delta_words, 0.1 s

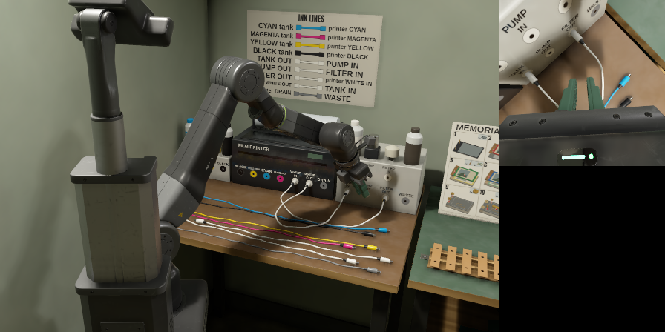R 346 641 1396, 43 87 24, 48 0 -88, 15. Camera 737, 0 37 93, 100 0 0

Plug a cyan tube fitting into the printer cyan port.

R right 9 near 19 cw 10
